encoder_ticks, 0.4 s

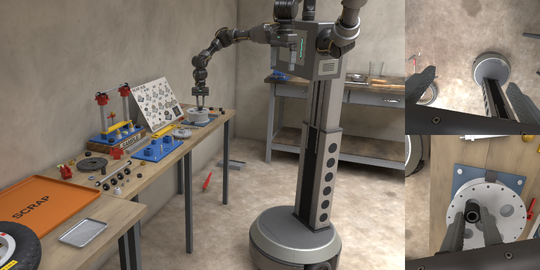R joints 79 71 -116 87 -53 -2 41, 401 -576 124, 0 0 -100, 91 -40 -1, 25. L joints -27 139 39 112 -71 39 147, 450 373 541, 0 0 -100, 0 -100 0, 110. Torso joints 908. Base. Camera 1286 1565 785, -36 -86 -35, -92 39 0
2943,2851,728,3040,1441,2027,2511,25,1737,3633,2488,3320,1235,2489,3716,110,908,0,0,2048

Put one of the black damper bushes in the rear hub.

2924,2842,727,3025,1463,2029,2507,0,1736,3634,2489,3320,1235,2489,3717,110,908,0,0,2048
